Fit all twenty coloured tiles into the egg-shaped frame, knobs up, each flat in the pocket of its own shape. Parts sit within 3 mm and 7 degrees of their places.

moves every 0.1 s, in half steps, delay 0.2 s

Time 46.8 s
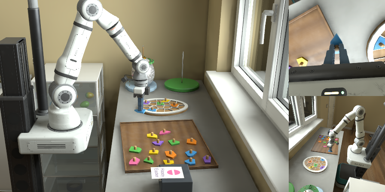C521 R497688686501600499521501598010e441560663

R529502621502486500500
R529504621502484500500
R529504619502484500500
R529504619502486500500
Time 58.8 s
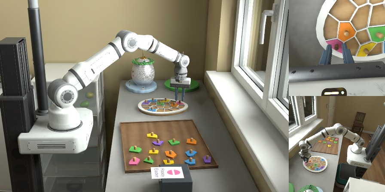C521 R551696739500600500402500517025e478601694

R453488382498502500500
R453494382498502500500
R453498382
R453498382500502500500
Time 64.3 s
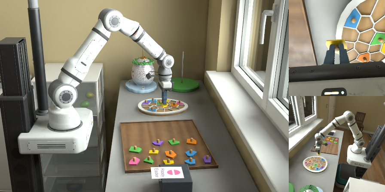C521 R528689710500600499488501599011e461574675

R517516568502534500500
R511516543500522500500
R506516525500512500500
R503510510
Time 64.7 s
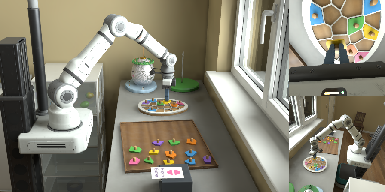C521 R533692727500600500518500598011e466582685

hold
R500498500
hold
hold
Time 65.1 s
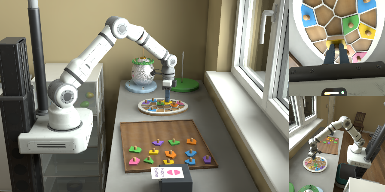C521 R533694729500600500521500598011e468585687

hold
R500508500
R500518500
R500526500
R498526500
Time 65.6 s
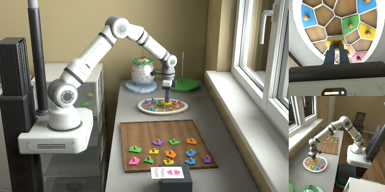C521 R533695729500600500521500598011e468585687

R498520500
R500514500
R500512500
R500510498
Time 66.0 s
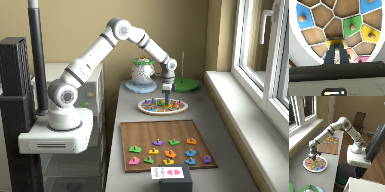C521 R533700729500600500521500598011e469587689

hold
hold
R500500500
hold
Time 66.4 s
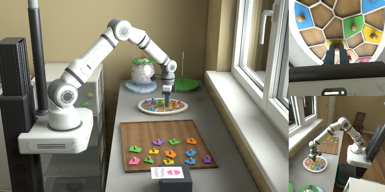C521 R533701729500600500521500598011e470588689

R500500500500500500514
hold
hold
hold
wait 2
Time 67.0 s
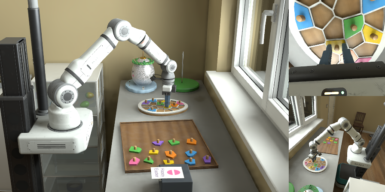C521 R533701729500600500521500598025e470588689

R500486500
R500470494
R501458466500504500500
R501456434500510500500
R503464404500516500500
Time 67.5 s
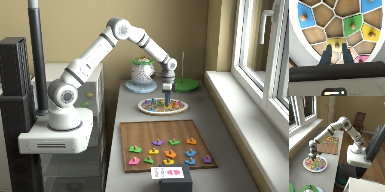C521 R533698728500600500521500598025e469586688

R503476386500520500500
R504488378500522500500
R504494378500522500500
R504498378498522500500
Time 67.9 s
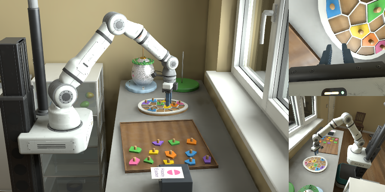C521 R534691707500600500533500594025e466578677

R504498378498522500500
R502500378498522500500
R502500378500522500500
R504500378500522500500
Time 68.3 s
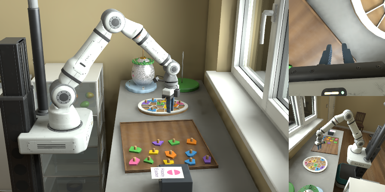C521 R534691681500600500548499588025e465573665

R506498378498522500500
R504500378498522500500
R503502380500522500500
R503506386500520500500
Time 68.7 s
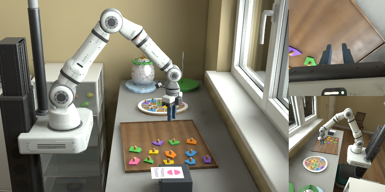C521 R534691656501600500561499579025e464571653

R502510396498520500500
R503514414498516500500
R503516432498512500500
R501516456498508500500
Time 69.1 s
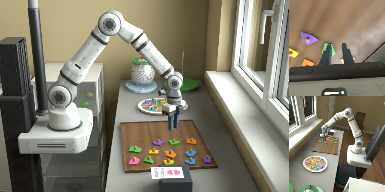C521 R534692633501600500572499569025e465572642

R500516474
hold
R500502496500500500500
hold
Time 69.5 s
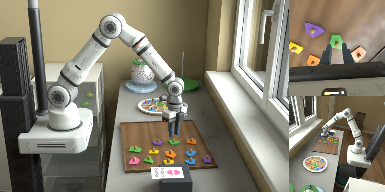C521 R534696624500600500575500566025e467574637

hold
R500508502
R500518502
R500526500
R500526500
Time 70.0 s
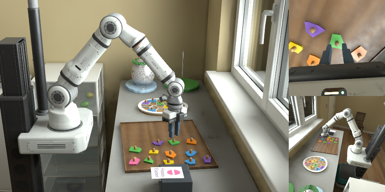C521 R534696624501600500575500566025e468574637

R500520500
R500514500
hold
hold
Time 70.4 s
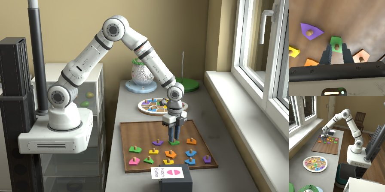C521 R535701624500600500575500566025e470576636

hold
R500500500500500500475
hold
hold
hold
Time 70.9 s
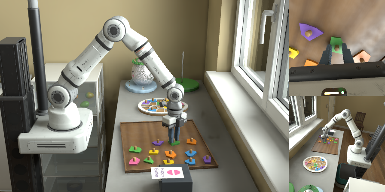C521 R535702624501600500575500566025e471577636

hold
hold
hold
hold
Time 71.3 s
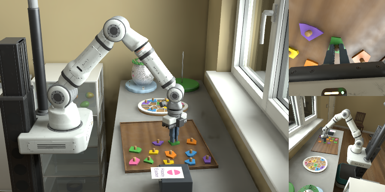C521 R535702624500600500575500566011e471577636

R500488500
R498474504500498500500
R497458518500486500500
R495450536500470500500
R493454564500452500500
R489462585500438500500
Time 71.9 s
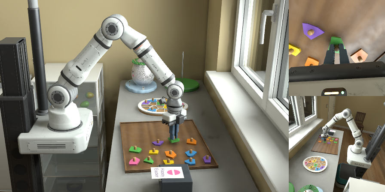C521 R534698625501600500573500569011e468575637

R486476599500430500500
R486486603500428500500
R488492605502428500500
R488496605502430502500
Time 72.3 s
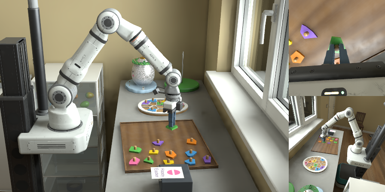C521 R533690642501600499539500592011e462570645

R486500605500430502500
R486500605500430500500
R486500605502428500500
R488500603502428500500
